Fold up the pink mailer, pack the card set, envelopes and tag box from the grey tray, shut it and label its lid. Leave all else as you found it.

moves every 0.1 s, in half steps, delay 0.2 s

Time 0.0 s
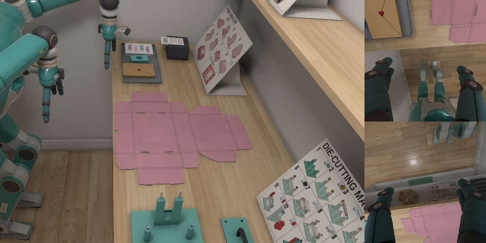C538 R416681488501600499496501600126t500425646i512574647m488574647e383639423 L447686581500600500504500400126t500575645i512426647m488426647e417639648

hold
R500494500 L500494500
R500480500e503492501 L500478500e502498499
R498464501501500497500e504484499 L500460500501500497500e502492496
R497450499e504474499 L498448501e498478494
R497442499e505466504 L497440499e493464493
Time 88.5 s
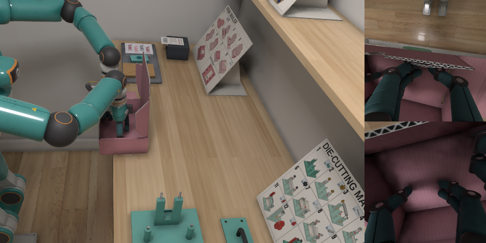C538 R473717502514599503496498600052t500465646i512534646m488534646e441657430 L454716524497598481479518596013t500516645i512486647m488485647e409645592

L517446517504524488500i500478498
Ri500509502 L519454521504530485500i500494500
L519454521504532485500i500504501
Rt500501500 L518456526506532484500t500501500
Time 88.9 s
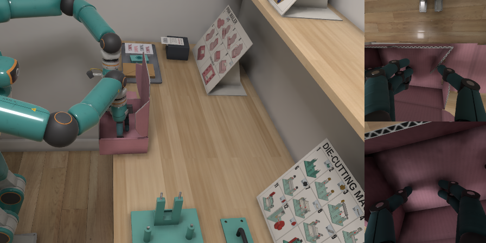C538 R473717502514599503496497600052t500464646i512534647m488534646e441657430 L456704527502599483492517598055t500534646i512458645m488466647e409639594

L517460535506532484500i500505501
L519464545506532481500e477470526
Ri500510502 L521466551506532481500i500501500
L518468554506532481500
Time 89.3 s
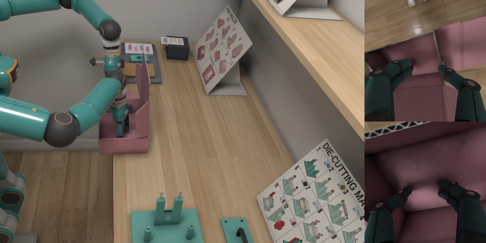C538 R473717502514599504496497600053t500464646i512534647m488534646e441657430 L460694533510598486518512598053t500535646i512465647m488465647e406633597

L518468554506532481500
L520468554506532481500
L525468553506530484500
Ri500510501 L542464546505524487500
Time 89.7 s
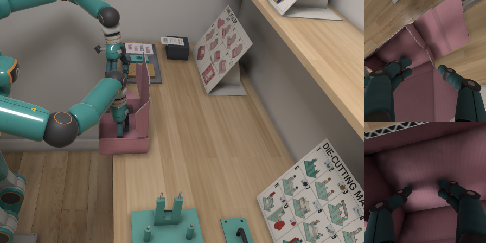C538 R473717502514599504496497600052t500464646i512534647m488534646e441657429 L463687543520597486540505592053t500535646i512465647m488465647e399628604

L558464535503514491500
L563468510
L557478487500502500500
L540488467
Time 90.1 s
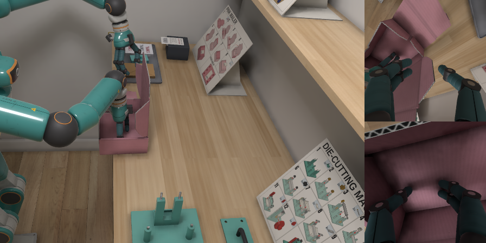C538 R473717502514599503496497600052t500465645i512535646m488534646e441657429 L473679553527595485556497583053t500535646i512465647m488465647e396626606

L523498455500498500500
L508502465499484498500
L501504484499470498500e505490494
L500502493497466499500e502488496
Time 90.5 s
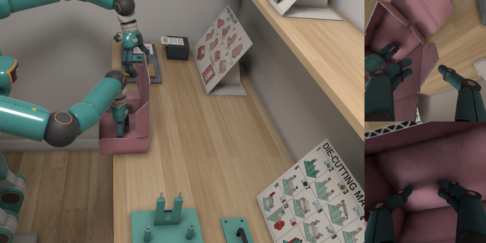C538 R473717502514599503496497600052t500465645i512535646m488534646e441657430 L480676546527595485555497584053t500535646i512465647m488465647e404626599

L500502493497464499500
Ri500509502 L498504494498464501500
L495504493497464502500
L495504493498464501500
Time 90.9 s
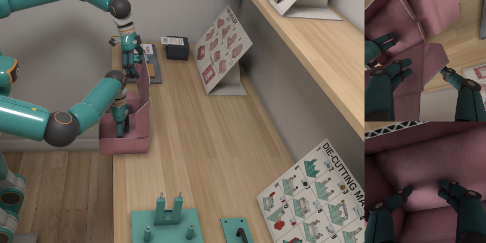C538 R473717502514599503496498600052t500465645i512535646m488534646e441657430 L480676544531595491534497594053t500535646i512465647m488465647e405624597

Rt500500501i500509503 L493504493498464501500
L492504491497466499500
L492504488497466499500
L491504484497464502500t500499500
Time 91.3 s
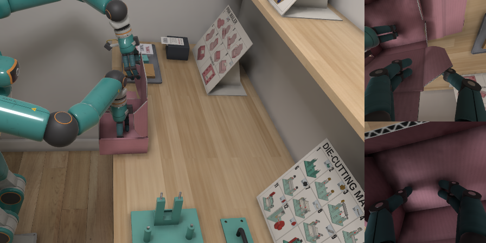C538 R473717502514599503496497600053t500465645i512534646m488534646e441657430 L478676542532595500505499600053t500536646i512465647m488465647e406624596

Ri500510502 L492502478497464502500
L495502475498470501500e516490477
Ri500511502 L496502469498476501500
L497502463498484501500t500496499
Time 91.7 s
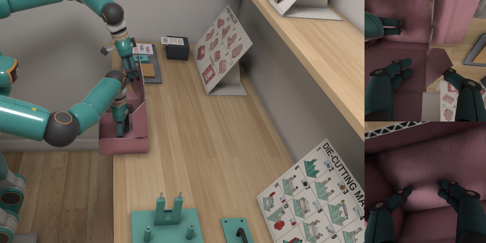C538 R473717502514599503496497600053t500464646i512534647m488534646e441657430 L475676539532595507479500598055t500538646i512465647m488466647e408623593

L497502461t500496499i500502500m500502500
L500502458500504500500t500492499i500505499m500505499
Rt500501500 L501500463500512500500t500490499i500507499m500507499
L487502492t500497500i500498500m500498500
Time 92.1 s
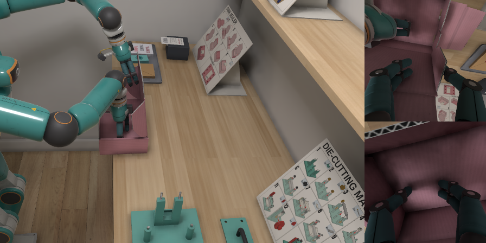C538 R473717502514599503496497600053t500464646i512534647m488534646e441657430 L474677532531595509470501595055t500539646i512466647m488466647e412622588

Ri500511502 L470506520t500499500
L450514523
L440520508
L460516498
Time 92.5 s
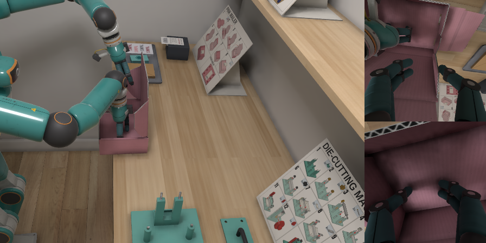C538 R473717502514599504496497600052t500465645i512534647m488534646e441657429 L469677532532595508474501597052t500536646i512467646m488467646e411622589

L488508501
Rt500500501 L501504502
hold
L500506507500500500500t500498500i500503500m500502500
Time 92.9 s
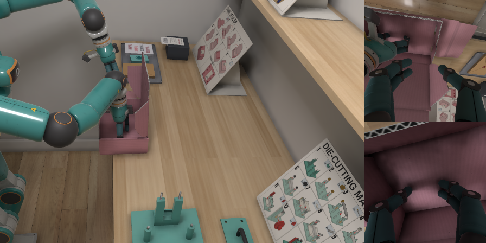C538 R473717502514599504496497600052t500465645i512535647m488534646e441657429 L462679532532595508474501597052t500535646i512466646m488466647e408623593

L483520536498500490500t500496499m500503500
L465538568495498479500t500498500m500502500e431512577
L455546587493498473500t500495499i500503499m500503499e409514590
L454548585493498473500t500500501i500501500m500501500
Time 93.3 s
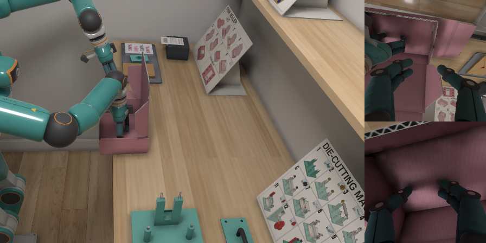C538 R473717502514599504496497600052t500465645i512535647m488534646e441657430 L459682537537593507474503597048t500533645i512468646m488467647e405624597

L454552581494500477500t500501500
L453552576492504481500
Ri500511501 L451560570490512490500i500499500
L450566564488518496500
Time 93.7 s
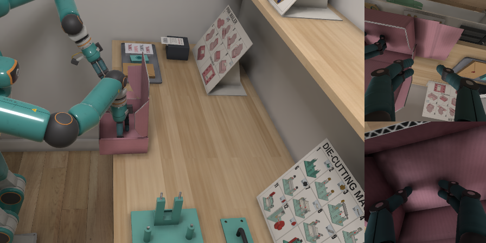C538 R473717502514599503496497600052t500465646i512534647m488534646e441657429 L449692554553584502475513596046t500532645i512469646m488469646e384628615

L451570556487522499500
L454570549489520498500
Rt500499501 L463568538492510491500
Ri500511502 L472564527493500486500
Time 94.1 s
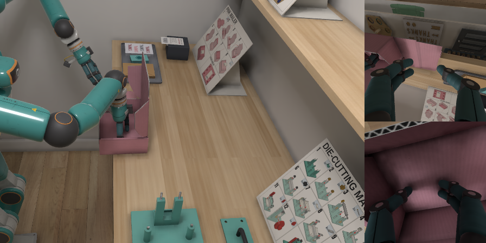C538 R473717502514599503496498600052t500465646i512535646m488534646e441657430 L438704565556582489487521597047t500533645i512468646m488469647e361627623

L480562514495492479500
L486558505498484472500
L491554501498480470500
L491554501498480470500e468600496
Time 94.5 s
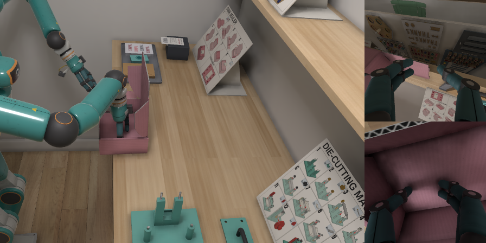C538 R473717502514599503496498600052t500465646i512535646m488534646e441657430 L431718571564575484491527596047t500533645i512468646m488469647e352632625

Rt500499500 L491554501498480470500e463604489
L492554503498482470500
L513552505500486478500
L536546509499492488500
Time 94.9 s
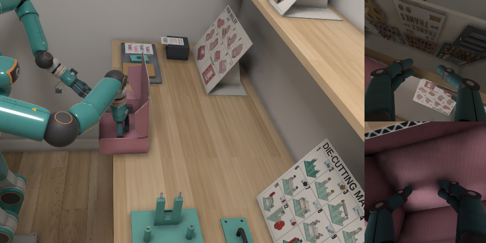C538 R473717502514599503496498600053t500465645i512534646m488534646e441657430 L429730571582557495483533593047t500533645i512468646m488469647e346652624

Rt500499501 L550526509
L550504509
L533476509498500501500
L512456506497500499500
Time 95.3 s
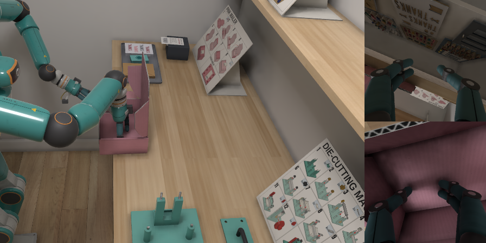C538 R473717502514599503496497600053t500465645i512535646m488534646e441657430 L436737573587549499482535592047t500533645i512468646m488469647e345666621

L501448504497500499500
L502446503496500501500
L507444500494502502500m500499500
L511446495493502505500e512446511
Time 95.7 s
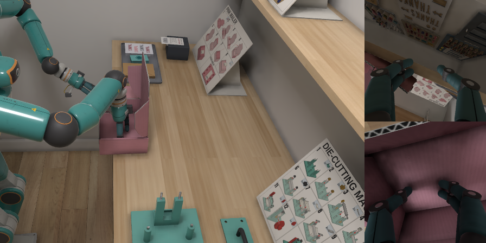C538 R473717502514599503496497600053t500465645i512535646m488534646e441657430 L439730574587549498482536591047t500533645i512468646m488469647e347660622

Ri500511503 L515446490493504507500
L520448486492504510500
L522452480491506511500
Rt500499501 L525456476492506513500
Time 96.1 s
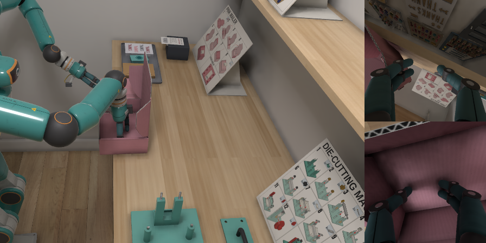C538 R473717502514599503496497600053t500464645i512534646m488534646e441657430 L440717573586551495482539590047t500533645i512468646m488469647e348649625

L527460472495506513500m500498500
L528462466496506515500
Ri500512502 L528466463497508517500
L530468462497508517500
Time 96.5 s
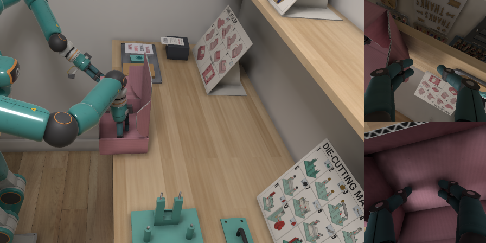C538 R473717502514599504496497600053t500464646i512534647m488534646e441657429 L445706567580559488482543589047t500533645i512468646m488468647e354641625

L530472462495508521500m500501500
L530476460494510523500m500501500
Rt500500501 L530480455495514528500
Ri500513502 L529486453494514531500i500499501
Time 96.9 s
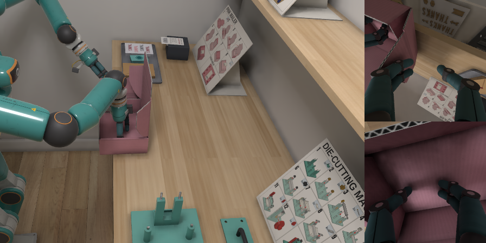C538 R473717502514599504496497600053t500464646i512534647m488534646e441657430 L451700558570569481482542589047t500533645i512469646m488468646e363636623

L527490452493514532500
L524496454491514533500i500497501
L521504456494516533500
L522514451495516535500i500489501
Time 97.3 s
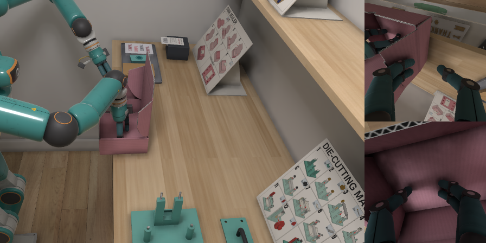C538 R473717502514599503496497600053t500465646i512534647m488534646e441657430 L456697549551581472482542589044t500533645i512474646m488468646e376632619

L522526448499512534500i500486501
L519536458506510533500i500484502e573514452
Ri500513501 L514542468515508529500i500483503m500498501
Ri500513501 L514542478522506524500i500486502m500499500
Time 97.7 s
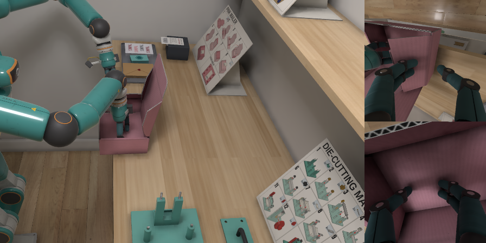C538 R473717502514599503496497600053t500464646i512534647m488534646e441657430 L459700540526590465482540590043t500533645i512476645m488469646e389633612

L514540488528502519500
Rt500499500 L512536496530500516500
L510522500521500510500i500504500
Li500508499
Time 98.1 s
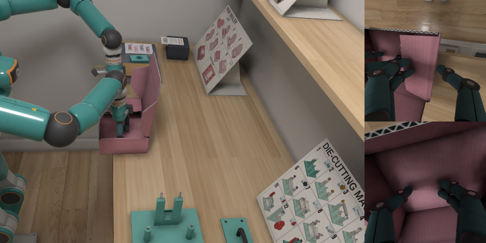C538 R473717502514599503496498600052t500465646i512535646m488534646e441657430 L461708536509598480481521596052t500533645i512460647m488468646e403635601

hold
Ri500512502 L502506503
Li500503500
Rt500498501 L504508502503500501500t500495500i500501500m500500501
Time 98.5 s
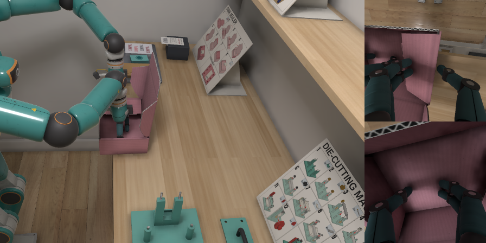C538 R473717502514599503496497600052t500465645i512535646m488534646e441657430 L461709536506599486480515597049t500533645i512465647m488467646e407635596

L506512501508500502500
L507514500512500504500i500501500
Ri500512502 L509516499514500503500t500495500i500500501
L510522500514500503500i500499500m500501499
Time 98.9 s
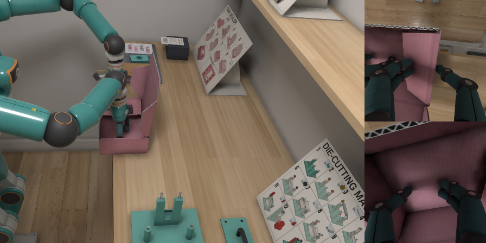C538 R473717502514599503496497600053t500465645i512535646m488534646e441657430 L461710536506599489481512597046t500529645i512466647m488466647e408635595

L510530500512500504500t500497499i500504499m500504499
L509536499509500503500t500496499i500506499m500506499
L507538500t500495499
L506532501t500494499i500504500
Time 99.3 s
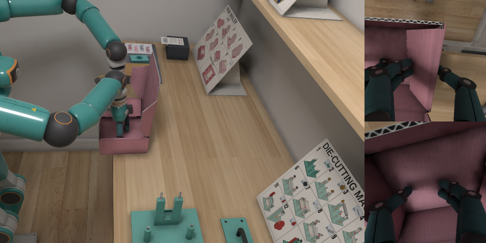C538 R473717502514599503496497600053t500465645i512535646m488534646e441657430 L463714536504600499480502598042t500527645i512467646m488468646e411636590

Lt500492498i500503500m500504500
L504508499t500492498i500504500m500505500
Ri500512503 L503506498t500491498i500505500m500505500
Lt500490498i500505499m500505499
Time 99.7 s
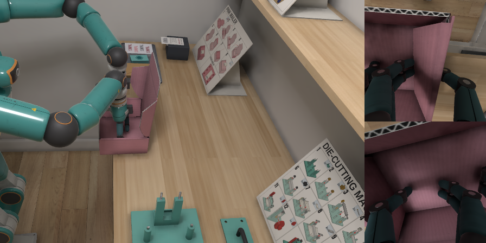C538 R473717502514599503496497600053t500465645i512535646m488534646e441657430 L463719537503600501480500598037t500525645i512471646m488471646e412639588

Lt500489497i500505499m500506499
Rt500498501 Lt500489497i500506499m500506499
Rt500499501 L504504495t500488497m500506499
L503504498i500505499m500506499
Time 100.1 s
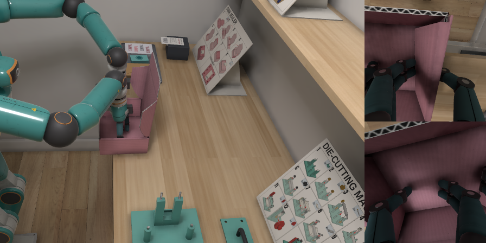C538 R473717502514599504496497600053t500464645i512534647m488534646e441657429 L463719537503600501480500598031t500522644i512474646m488474646e412639588

Lt500488496
Ri500513502 L504502495t500486495i500507498m500508498
L504502495t500485495i500508498m500509498
L503502498t500485495
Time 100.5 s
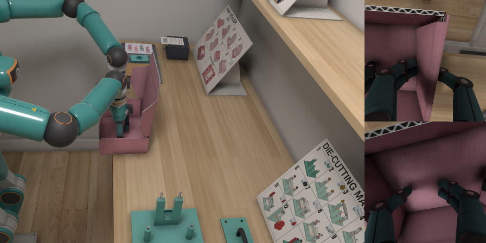C538 R473717502514599504496497600053t500464646i512534647m488534646e441657429 L463719538503600501480499598025t500520644i512477645m488477646e412639589

Lt500484494i500508498m500509497
Ri500514502 L503502498t500484494i500509498m500510497
L503502498t500484494m500511497
L503502498t500483493i500510497
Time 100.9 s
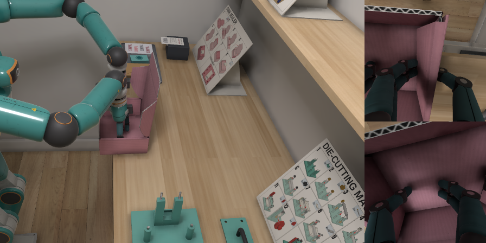C538 R473717502514599504496497600053t500464646i512534647m488534646e441657429 L463719538503600501480500598023t500518644i512478645m488478646e412639589

Rt500499501 L504502499t500483493i500511497m500512497
Ri500514501 Lt500482492m500513496
Li500512496
Lt500480492i500514496m500515495
hold
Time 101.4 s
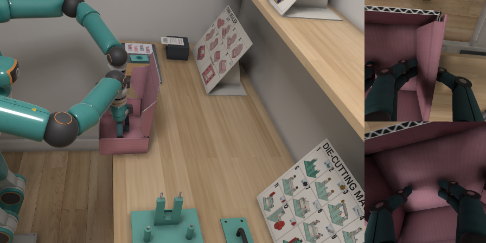C538 R473717502514599503496497600052t500465646i512534647m488534646e441657429 L463719539503600501480500598022t500517644i512478646m488478646e412639589

L503502498
hold
hold
Rt500498500
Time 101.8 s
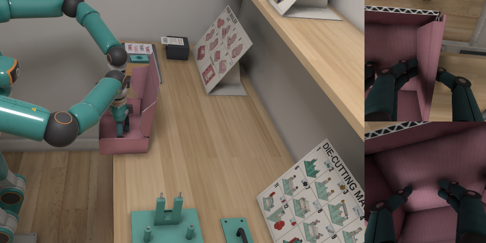C538 R473717502514599503496498600052t500465646i512535646m488534646e441657430 L463719539503600501480500598020t500516644i512479646m488479646e411639590

hold
L504502495
hold
Rt500499501
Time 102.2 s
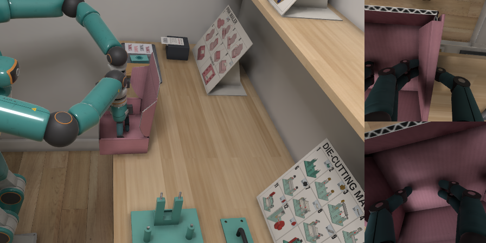C538 R473717502514599503496497600053t500464645i512534646m488534646e441657430 L463719539503600501480500598016t500515644i512481645m488481645e411639590

hold
hold
hold
hold
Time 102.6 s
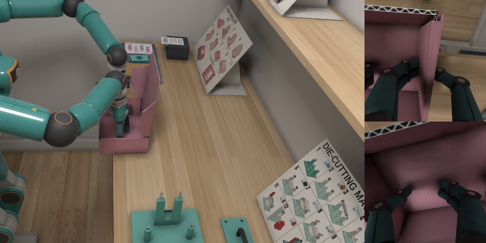C538 R473717502514599503496497600053t500464645i512534646m488534646e441657430 L463719539503600501480500598015t500514644i512482645m488482645e411639590

hold
hold
Ri500513502 Li500509497m500510497
hold
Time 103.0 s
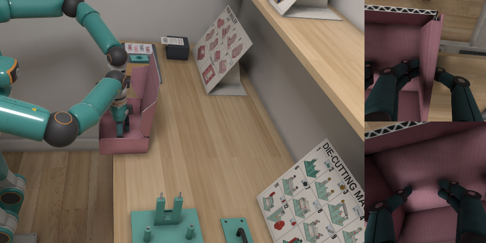C538 R473717502514599503496497600053t500465645i512535646m488534646e441657430 L463719539503600501480499598014t500514644i512483645m488482645e411639590

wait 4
Lm500509497
Ri500513503
hold
hold
Rt500499501 L504502495
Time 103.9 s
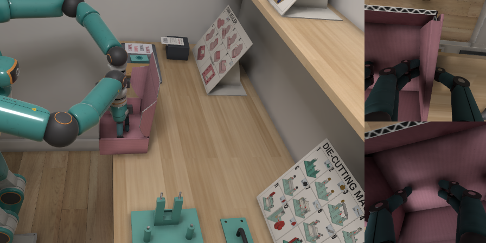C538 R473717502514599503496497600053t500465645i512535646m488534646e441657430 L463719539503600501480499598014t500514644i512483645m488483645e411639590

Ri500514502 L503502498
L503500501
Lt500481491i500512496m500513496e500492500
Ri500514502 L503500501
Rt500499501 L503500501
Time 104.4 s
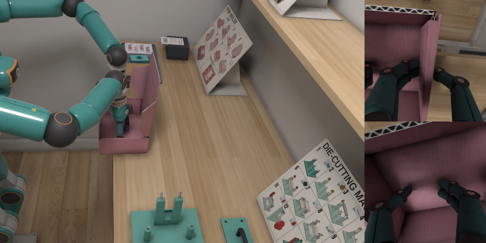C538 R473717502514599504496497600053t500464646i512534647m488534646e441657429 L463719540503600501480500598013t500513643i512483645m488483645e411639590

hold
Lt500483492i500511496m500512496
hold
Lt500484492
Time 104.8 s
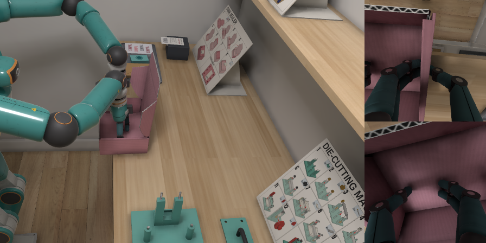C538 R473717502514599503496497600053t500464646i512534647m488534646e441657429 L463720541503600501480500598006t500509643i512486644m488486645e411638590

Li500510497
Lt500486493i500508497m500509497
Ri500515501 Lt500494498i500503499m500504499
L504498495t500501500i500499500m500499500
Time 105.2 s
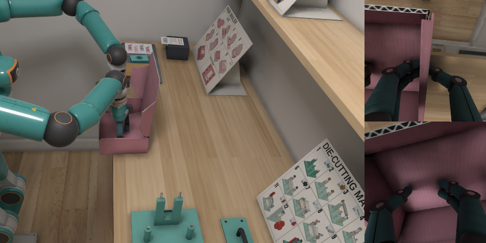C538 R473717502514599503496497600053t500464646i512534647m488534646e441657430 L463720541503600501480500598004t500509643i512487644m488487645e411638590

Lt500502500i500498500m500498500
L503496498t500502500i500497500m500497500
L503472498t500502499i500496500m500496500
L503442501t500508500i500494501m500494501
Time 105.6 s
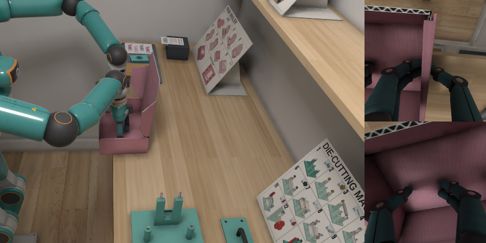C538 R473717502514599503496497600052t500465646i512535647m488534646e441657430 L463719540504600501480500598009t500512644i512486645m488486645e411638590

L502426503t500511501m500495501
Rt500498500 L502426506i500496502m500496501
Ri500513501 L498452518t500504501i500497501
Ri500513502 L495486535m500498501
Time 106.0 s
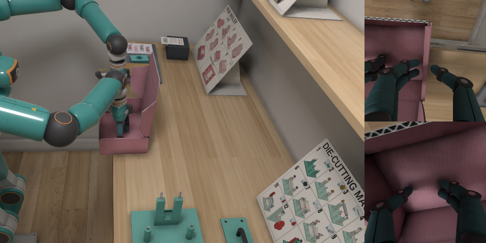C538 R473717502514599503496498600052t500465646i512535646m488534646e441657430 L463709540504600500480500598021t500519644i512481645m488481646e410632592

L496508532m500498500
Rt500498501 L500514514500500500500m500499500
Rt500498501i500513502 L503520505i500501500
L502526503
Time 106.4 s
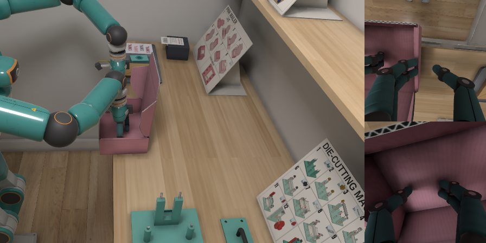C538 R473717502514599503496497600053t500465645i512535646m488534646e441657430 L462702545504600500481501598029t500524645i512477646m488478647e407629596

L502530503e505506497
Rt500497501i500512502 L502536506i500499502m500498501
L501536509i500498503m500497502
Li500496504m500495502
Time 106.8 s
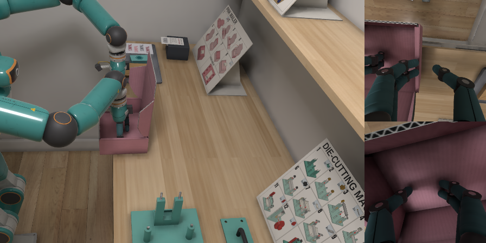C538 R473717502514599504496497600052t500465645i512535646m488534646e441657430 L462703545505600499481502598026t500524645i512480644m488481645e407629596

Lm500494503
Li500495505m500493503
Ri500511502 Lt500504500i500491505m500489503
R499512503t500496502 L498516511t500512500i500480505m500478503
